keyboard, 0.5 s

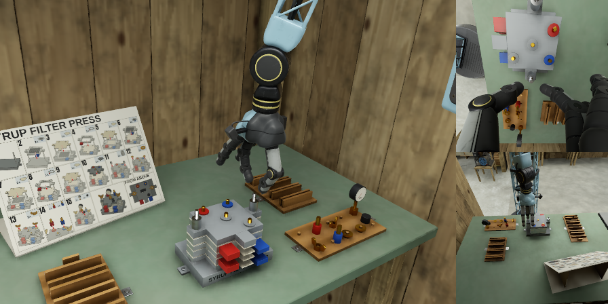R 92 433 829, -3 100 2, -56 -3 83, 31, tips 0 -29 176, 30 113 166, 0 26 178, -30 113 166. Base. Camera 1481, 2 40 91, 100 -6 0

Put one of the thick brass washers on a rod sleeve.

> r15 index 0 5 -4 ring 0 6 -5
